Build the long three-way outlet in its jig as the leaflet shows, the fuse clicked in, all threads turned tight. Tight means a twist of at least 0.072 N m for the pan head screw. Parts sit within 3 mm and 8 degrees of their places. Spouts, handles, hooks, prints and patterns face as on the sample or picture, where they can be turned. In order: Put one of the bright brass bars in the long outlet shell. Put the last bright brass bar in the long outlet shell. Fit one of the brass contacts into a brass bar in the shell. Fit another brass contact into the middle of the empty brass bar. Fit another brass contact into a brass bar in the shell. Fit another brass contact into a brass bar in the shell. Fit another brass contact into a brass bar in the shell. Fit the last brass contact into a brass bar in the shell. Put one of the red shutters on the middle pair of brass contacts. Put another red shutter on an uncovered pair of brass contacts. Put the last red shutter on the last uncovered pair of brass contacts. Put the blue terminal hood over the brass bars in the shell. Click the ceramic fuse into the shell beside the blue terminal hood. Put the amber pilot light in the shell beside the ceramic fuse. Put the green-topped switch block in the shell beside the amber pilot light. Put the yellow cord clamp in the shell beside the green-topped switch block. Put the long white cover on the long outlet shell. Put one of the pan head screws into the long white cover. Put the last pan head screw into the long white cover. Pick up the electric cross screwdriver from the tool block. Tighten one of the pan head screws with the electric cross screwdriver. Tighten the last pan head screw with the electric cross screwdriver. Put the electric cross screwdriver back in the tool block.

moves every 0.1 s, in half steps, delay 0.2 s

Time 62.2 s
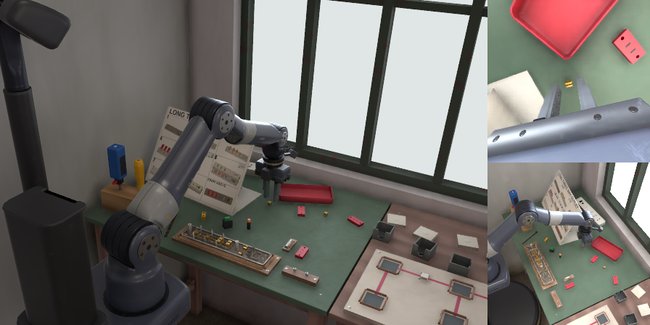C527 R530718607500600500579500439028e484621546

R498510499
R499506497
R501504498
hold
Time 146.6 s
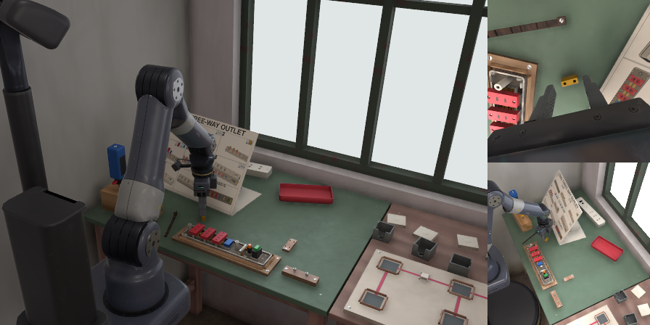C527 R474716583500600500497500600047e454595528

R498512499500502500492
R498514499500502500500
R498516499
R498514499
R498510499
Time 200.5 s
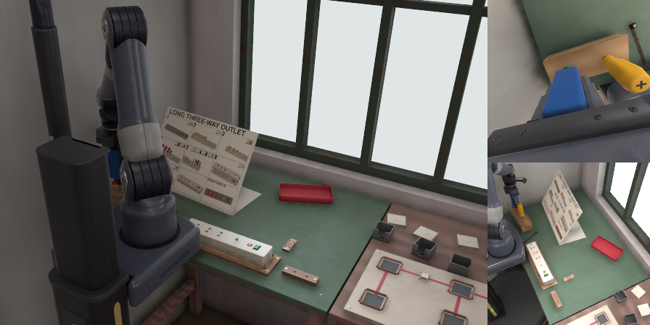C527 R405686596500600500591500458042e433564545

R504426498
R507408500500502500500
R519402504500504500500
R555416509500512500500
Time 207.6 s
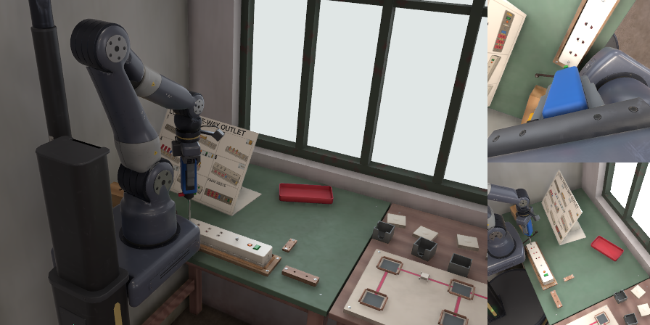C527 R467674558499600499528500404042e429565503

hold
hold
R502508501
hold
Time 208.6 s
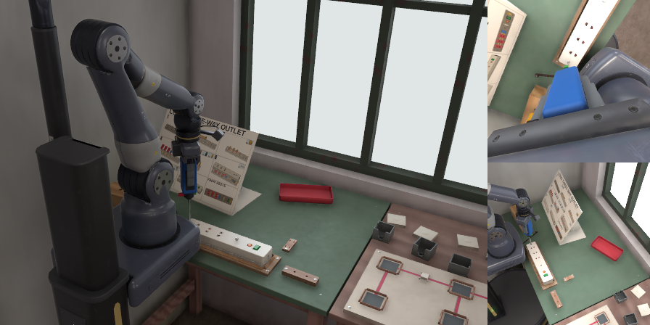C527 R467674558499600499529500404042e429565503

R502498501501496498500
hold
R502494501501498498500
R503490499
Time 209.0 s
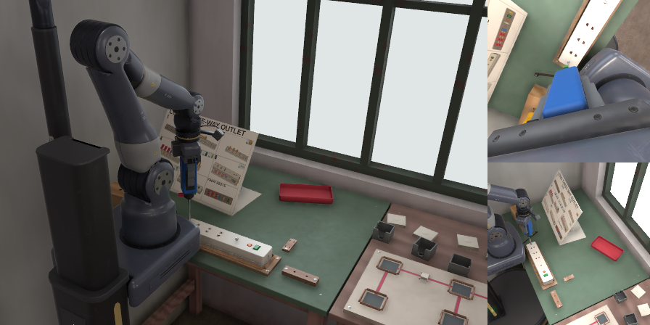C527 R467674558499600499531500405042e429565502

R503486499
R508478496
R518468491
R544466475500502500500
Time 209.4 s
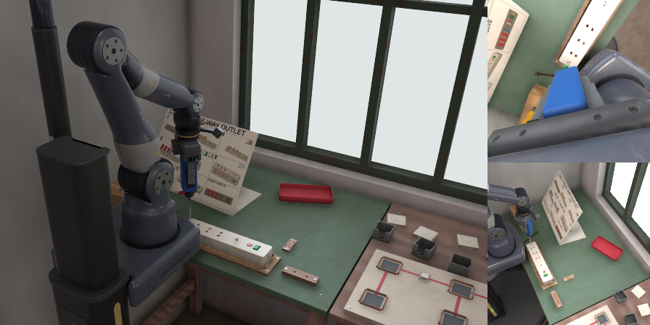C527 R467672558500600500532500405042e428566501

R569472460500504500500
R584480453
R591488449498504499500
R593496447
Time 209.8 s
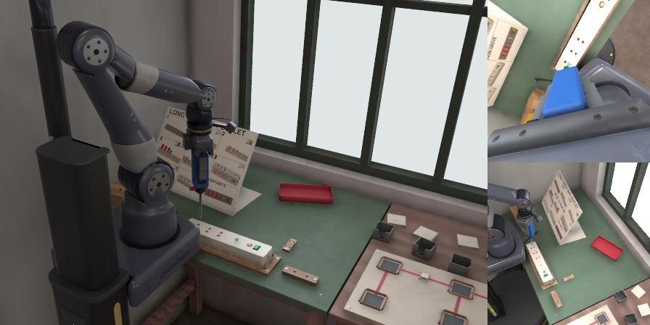C527 R478666552499600501530501405042e421567504

R590502448498502499500
R577510456498502499500
R556514468498502499500
R531514483
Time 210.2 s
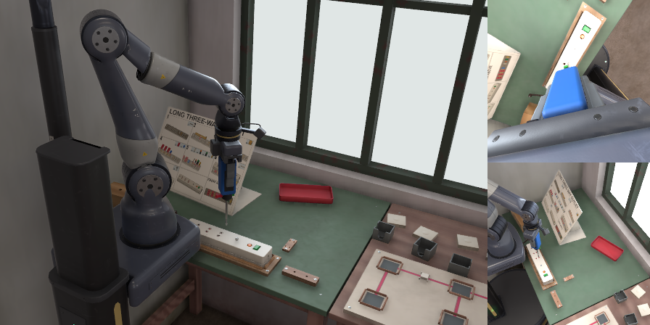C527 R495666542499600501528501404042e427563518

R513512492
R504506498
hold
hold
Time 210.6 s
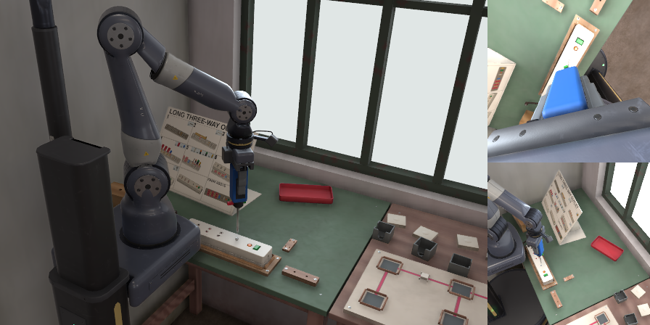C527 R503669538500600500527500404042e435562522

hold
R500504500
R498510499
R498512499
R500510500
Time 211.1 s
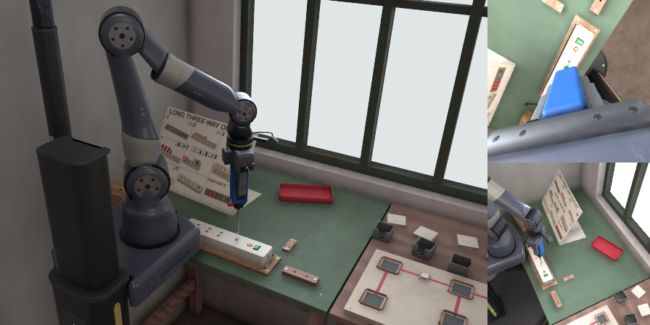C527 R503670538500600500527500404042e436562522

R501506498
R501504498499500502500
R500504500
R502506501
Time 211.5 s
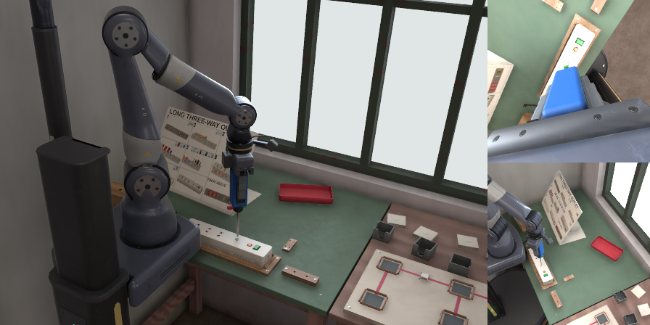C527 R503672537500600500527500404042e438562522

R500506500
R500506500
R500508500
R500510500
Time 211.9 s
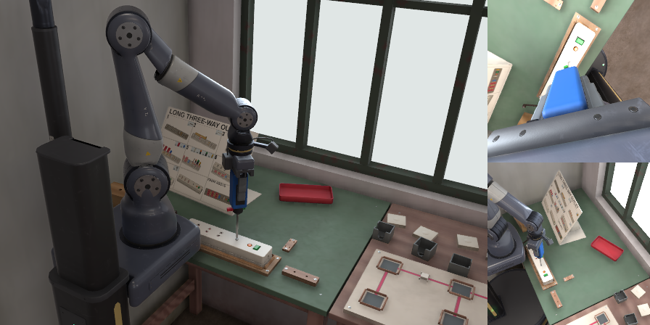C527 R503673538499600500527500404042e439561523

hold
hold
R500512500
hold
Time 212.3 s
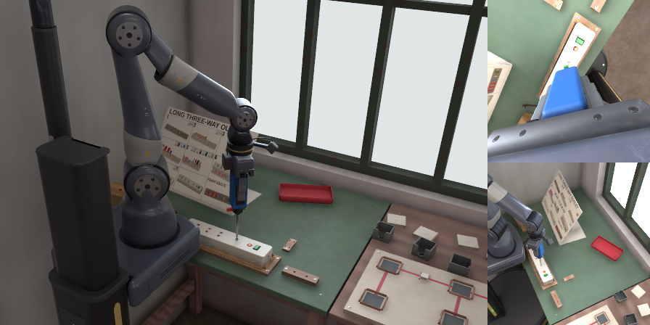C527 R503674538499600500527500404042e440561523

hold
hold
hold
hold
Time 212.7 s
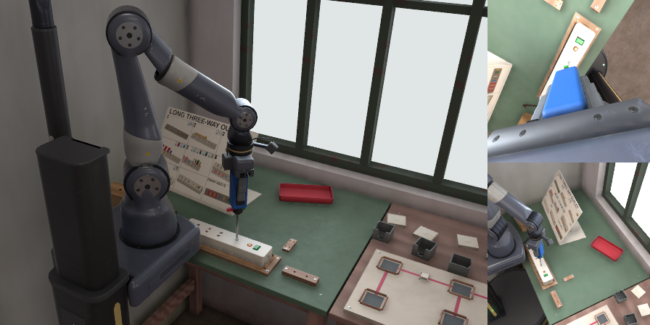C527 R503674538499600500527500404042e440561523

R500512500
hold
hold
hold
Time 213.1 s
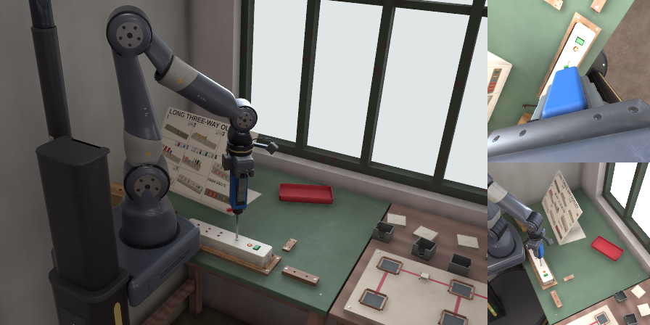C527 R503674538499600500527500404042e440561523

hold
R500512500
hold
hold
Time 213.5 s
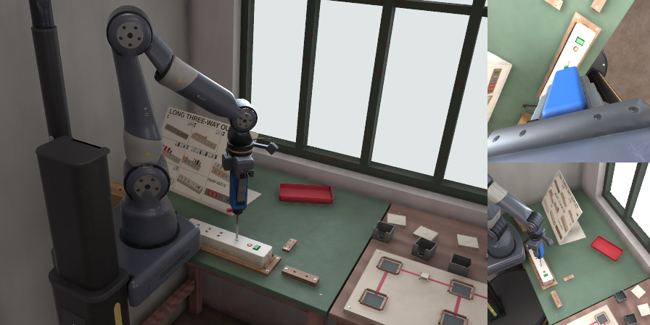C527 R503674538499600500527500404042e440561523

hold
hold
R500512500
hold
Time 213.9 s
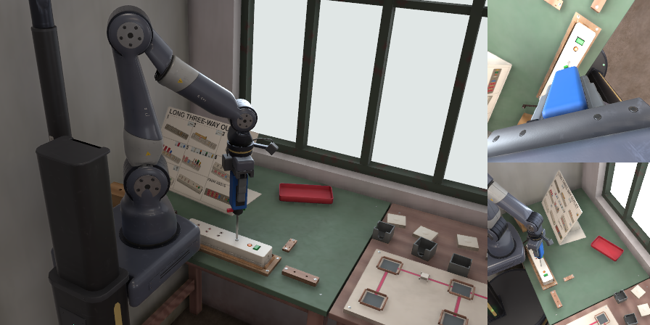C527 R503674538499600500527500404042e440561523

hold
hold
hold
hold
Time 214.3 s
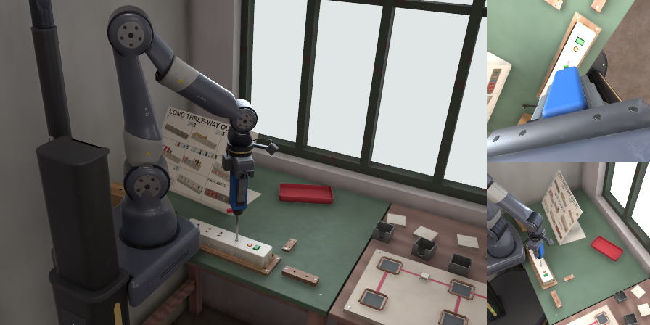C527 R503674538499600500527500404042e440561523

R500510500
hold
hold
hold
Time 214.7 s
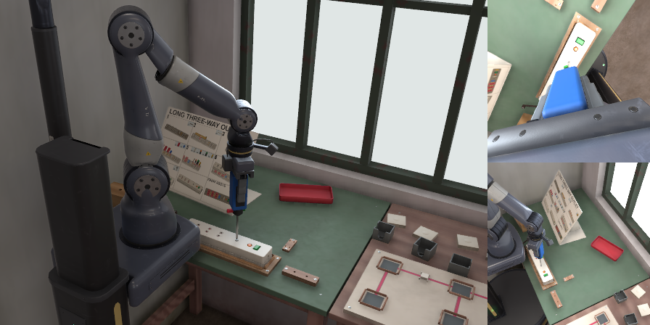C527 R503675538499600500528500404042e441561523

hold
hold
hold
hold
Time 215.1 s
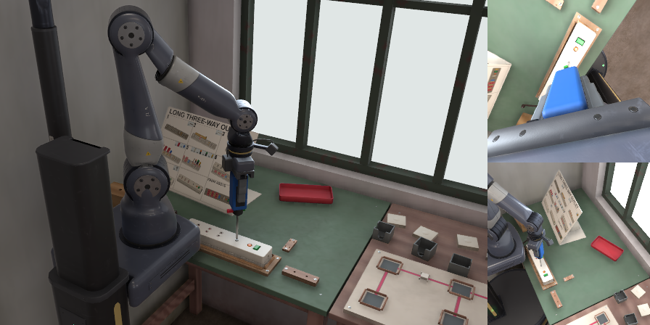C527 R503675538499600500529500404042e441561523

hold
hold
hold
hold
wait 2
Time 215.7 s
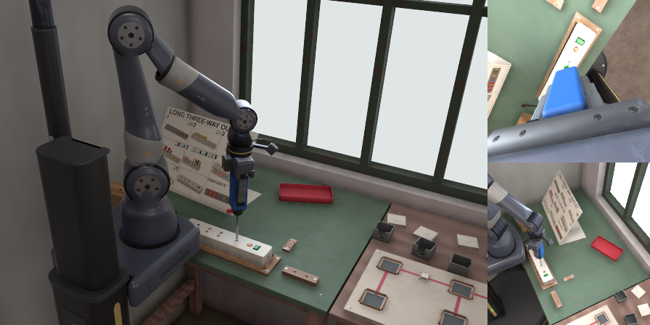C527 R503675538499600500529500404042e441561523

hold
R501506498501500498500
R501504498501498498500
R500502500501496498500
R502500501499496497500
R502498501
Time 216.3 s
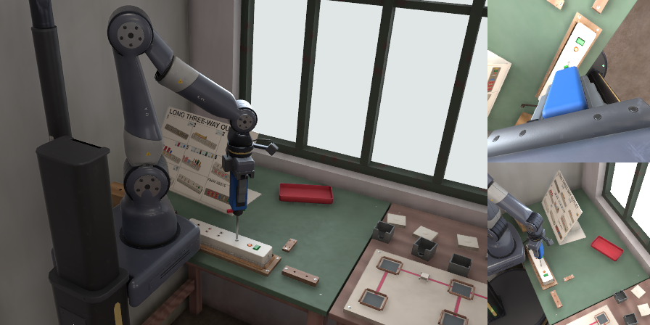C527 R503675537499600500530500405042e440561523

R502496501
R500490500500498500500
R499482502
R494472505
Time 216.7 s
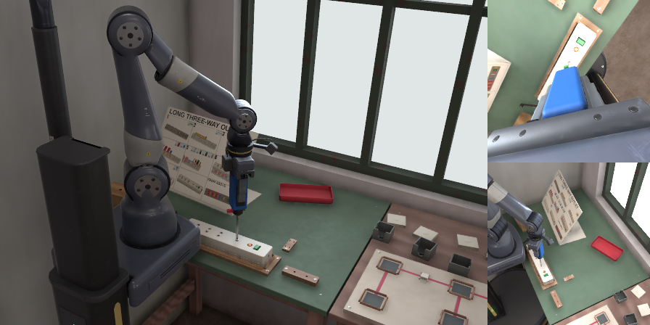C527 R503674538499600500531500405042e440561523

R484462516500496500500
R459450538500490500500
R437444559500486500500
R420450573500482500500
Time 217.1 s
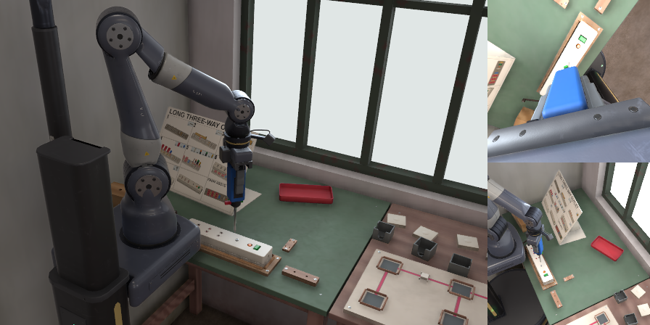C527 R500668540499600499534500406042e434562521

R414466579502480501500
R410476581502478501500
R409480583502478501500
R410484584501478503500
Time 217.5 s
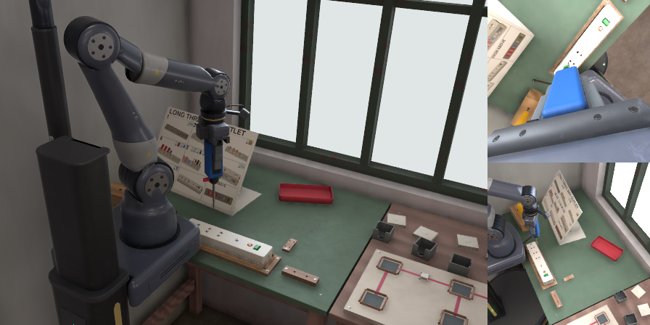C527 R485659554500600499545499411042e423565509

R406486586501478503500
R407488584502478501500
R406490583502478501500
R403492581501476503500
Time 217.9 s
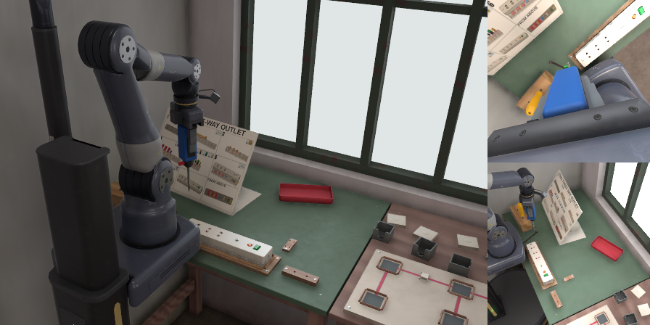C527 R462655574501600499560499420042e433565500

R402494578501476503500
R397498572501476503500
R391504563502474501500
R386516545502472501500
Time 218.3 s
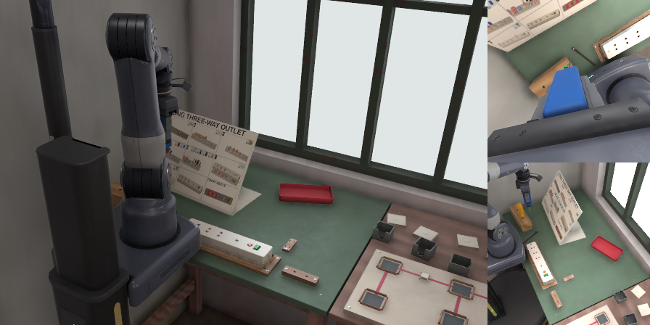C527 R441654591501600499573499432042e443562511

R385528525501472503500
R398538507501474503500
R420540493499478502500
R445532488499484502500
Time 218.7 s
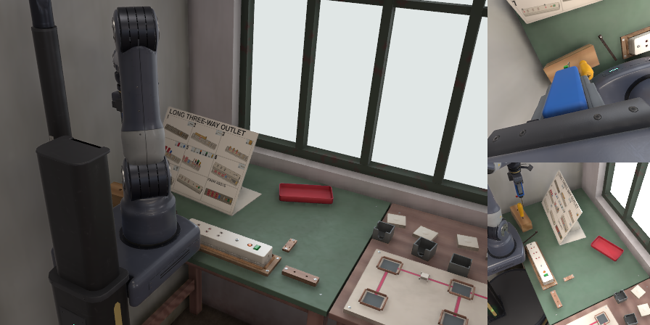C527 R416658599501600499585499448042e443561526

R469520493500490500500
R488510496
hold
hold
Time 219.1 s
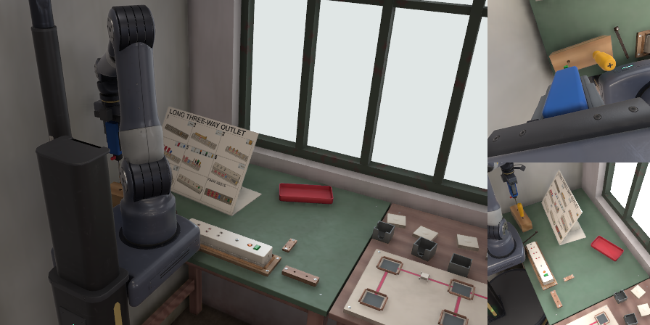C527 R406665597501600499590499457042e439562532

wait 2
R501504498
R502512497502500501500
R502516497
R502518497
